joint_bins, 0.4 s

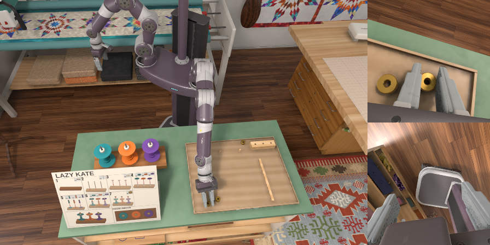R joints 58 -17 45 109 0 42 10, 205 -417 1031, 0 0 -100, -93 -38 0, 94. L joints 29 55 28 59 -125 11 -45, 600 532 877, 52 47 -71, 68 -74 1, 24. Torso joints 732. Base. Camera 993 588 2021, -53 -28 -80, -50 87 2

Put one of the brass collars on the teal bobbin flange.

128 128 128 128 128 128 128 255 124 110 111 160 148 127 109 1 128 128 128 128
